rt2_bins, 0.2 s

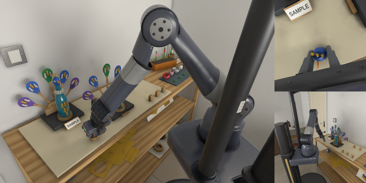R 304 467 47, 45 20 -87, 39 -92 0, 33. Base. Camera -302 481 625, 80 -29 -52, -33 -94 2

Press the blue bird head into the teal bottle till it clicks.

0 128 128 128 128 128 128 209 128 128 128
